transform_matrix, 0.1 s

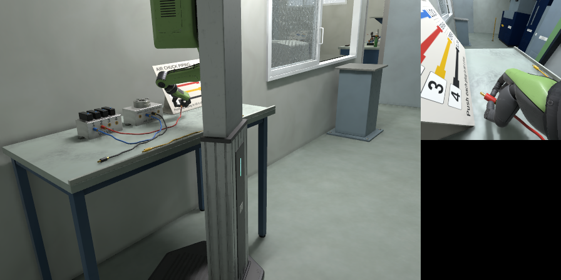R 291 -512 903, 25 -33 -91, -85 -52 -4, 4, tips 17 33 106, 18 58 108, 6 45 63, -10 43 56. Base. Camera -478 1204 1343, 32 -89 -32, -95 -32 -4
matrix: 0.460 -0.853 0.246 0.291 -0.789 -0.520 -0.327 -0.512 0.407 -0.044 -0.912 0.903; gripper: 0.004; thumb: 0.017 0.033 0.106; index: 0.018 0.058 0.108; middle: 0.006 0.045 0.063; ring: -0.010 0.043 0.056
base: 0.000 0.000 0.000

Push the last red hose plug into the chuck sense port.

matrix: 0.547 -0.789 0.281 0.295 -0.750 -0.610 -0.254 -0.483 0.371 -0.072 -0.926 0.905; gripper: 0.000; thumb: 0.018 0.037 0.104; index: 0.019 0.052 0.105
base: 0.000 0.000 0.001
